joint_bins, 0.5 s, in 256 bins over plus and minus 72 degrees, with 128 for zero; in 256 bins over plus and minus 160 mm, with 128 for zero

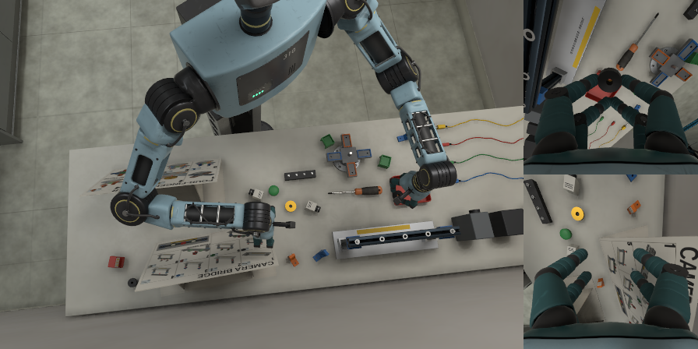R joints 17 53 -39 124 50 -89 90, 381 -207 251, 10 8 -99, 76 -65 2, 60, tips 19 -38 131, 19 38 131, -19 38 131, -19 -37 131. L joints 43 23 -39 73 41 -97 27, 544 207 240, 0 0 -100, -100 0 0, 25, tips 18 19 130, 19 -22 131, -19 -5 130, -19 5 130. Torso joints 931. Base. Camera 440 -279 1315, -18 15 -97, 60 80 1

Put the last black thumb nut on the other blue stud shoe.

128 127 128 128 128 128 128 137 128 128 128 128 128 128 128 128 128 128 128 128 128 128 128 127 128 128 128 23 128 128 128 128 128 128 128 128 128 128 128 128 128 72 27 118
